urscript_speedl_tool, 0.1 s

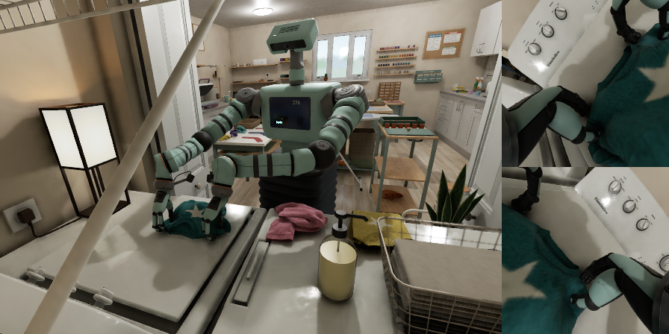R -300 442 685, 4 99 13, -28 14 -95, 30, tips 13 18 105, 17 60 105, 4 61 105. L -134 442 632, 6 99 12, 49 -13 86, 32, tips 13 -17 104, 18 -61 105, 3 -62 105. Base. Camera 470, -2 35 94, 100 6 0

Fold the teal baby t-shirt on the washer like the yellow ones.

speedl(in_tool([0.000, 0.000, 0.000, 0.00, 0.00, 0.00]), a=5) # right
rq_move(158) # right
set_thumb([0.000, 0.000, 0.000]) # right
set_index([0.000, 0.000, 0.000]) # right
set_middle([0.000, 0.000, 0.000]) # right
speedl(in_tool([-0.007, 0.001, 0.010, 0.00, 0.00, 0.00]), a=5) # left
rq_move(158) # left
set_thumb([0.000, 0.000, 0.000]) # left
set_index([0.000, 0.000, 0.000]) # left
set_middle([0.000, 0.000, 0.000]) # left
set_base([0.000, 0.000, 0.00])
